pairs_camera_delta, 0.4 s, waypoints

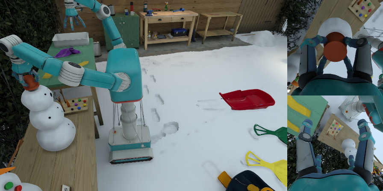R -527 -531 1170, -1 78 62, 11 62 -78, 126, tips 0 -73 123, 72 0 123, 0 72 123, -72 0 123. L -629 -84 834, -18 68 71, -13 -74 66, 55, tips 0 34 123, 34 0 123, 0 -34 123, -35 0 123. Base. Camera 1028, 1 -78 -62

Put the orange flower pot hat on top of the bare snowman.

R: position x=+0 y=+0 z=+0 | L: position x=-5 y=+15 z=+17 rotation rx=+0.0 ry=+0.0 rz=-0.1 grip=-15 thumb thumb_x=+0 thumb_y=-13 thumb_z=-4 index index_x=-15 index_y=+5 index_z=-4 middle middle_x=+1 middle_y=+11 middle_z=-3 ring ring_x=+13 ring_y=+5 ring_z=-3
